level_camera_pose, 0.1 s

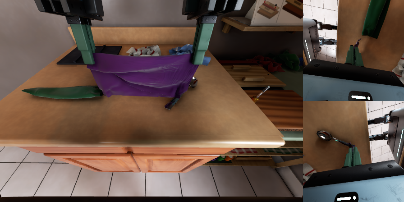R 104 108 224, 0 96 -26, -3 -26 -96, 2. L -143 110 230, -4 97 -25, 4 26 97, 3. Base. Head 0 49. Camera 1159, 0 75 66, 100 0 0
R526527306500596474497474404002 L464527307496597475504526597003 B500500500 E500500

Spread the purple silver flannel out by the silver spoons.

R526527306500596474497474404005 L464527307496597475504526597005 E501500
